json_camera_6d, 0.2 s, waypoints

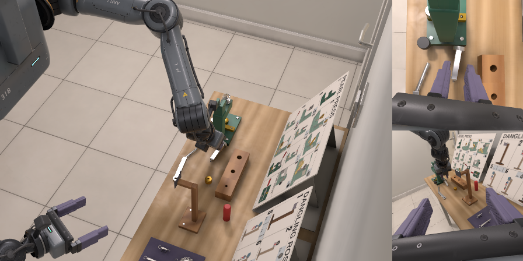R -251 208 1225, 77 -32 55, 62 59 -52, 94. L 59 40 1613, 27 25 93, 85 39 -35, 26. Base. Camera 2114, 0 -66 -75
{"right": {"position": [-0.251, 0.208, 1.225], "rotation": [0.163, -0.742, -0.651, 0.618, 0.591, -0.519], "gripper": 0.094}, "left": {"position": [0.059, 0.040, 1.613], "rotation": [0.455, -0.884, 0.108, 0.849, 0.394, -0.351], "gripper": 0.026}, "base": [0.000, 0.000, 0.000]}

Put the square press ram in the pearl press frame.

{"right": {"position": [-0.250, 0.208, 1.224], "rotation": [0.163, -0.742, -0.650, 0.618, 0.591, -0.519], "gripper": 0.094}, "left": {"position": [0.062, 0.049, 1.629], "rotation": [0.458, -0.883, 0.108, 0.848, 0.397, -0.352], "gripper": 0.026}, "base": [0.000, 0.000, 0.000]}
